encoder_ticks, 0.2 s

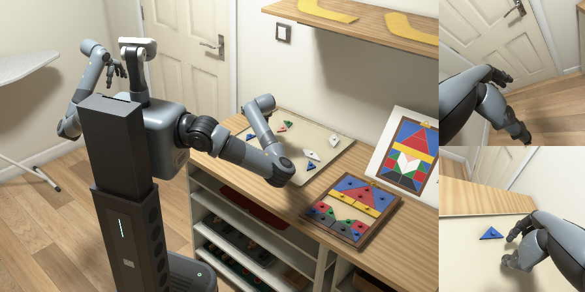R joints 10 63 -14 127 53 -69 21, 528 -261 69, -1 -1 -100, 92 38 -1, 14, tips 17 25 124, 25 68 125, 6 44 75, -13 40 66. L joints 8 49 31 131 58 -108 16, 451 426 228, 0 0 -100, -100 0 0, 96, tips 17 13 122, 29 -106 123, 6 -107 125, -18 -107 121. Torso joints 575. Base. Camera -999 -796 1105, 74 36 -57, 42 -91 -3
2158,2761,1889,3491,2656,1263,2288,14,17,25,124,25,68,125,6,44,75,-13,40,66,2135,2604,2401,3537,2705,816,2229,96,17,13,122,29,-106,123,6,-107,125,-18,-107,121,575,0,0,2048

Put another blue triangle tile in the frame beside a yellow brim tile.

2243,2724,1811,3442,2692,1281,2193,14,17,25,124,26,68,125,6,44,75,-13,40,66,2135,2604,2402,3538,2706,816,2229,96,17,13,122,29,-106,123,6,-107,125,-18,-107,121,575,0,0,2048
